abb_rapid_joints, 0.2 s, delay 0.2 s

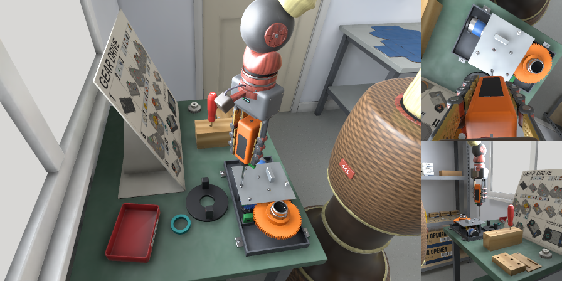R joints -1 10 32 103 0 35 151, 518 6 199, 0 0 -100, -48 88 0, 41. Torso joints 259. Base. Camera 686 394 617, -15 -71 -69, -98 19 2
MoveAbsJ [-0.5,9.8,32.3,103.4,0.4,34.6,151.4], vmax, fine, tool0;
g_MoveTo 41.1;
Set_torso [259.1];
Set_base [0.0,0.0,0.0];

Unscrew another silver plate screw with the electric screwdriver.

MoveAbsJ [-0.6,9.8,32.7,103.7,0.1,33.6,151.7], vmax, fine, tool0;
g_MoveTo 31.8;
Set_base [0.1,0.0,0.0];
